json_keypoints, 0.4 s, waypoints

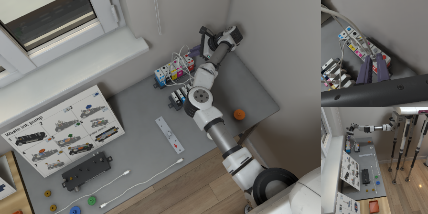R 902 -152 154, 46 59 -67, 79 -61 1, 11. Base. Camera 309 246 1245, 37 -12 -92, -49 -87 -8
{"arm": {"points": [847.1, -222.9, 234.0, 889.8, -143.0, 153.8, 914.2, -161.8, 153.9]}, "base": [0.0, 0.0, 0.000]}

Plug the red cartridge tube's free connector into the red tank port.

{"arm": {"points": [848.9, -222.6, 229.4, 895.8, -145.9, 149.1, 911.8, -158.3, 149.2]}, "base": [-0.1, 0.1, 0.000]}
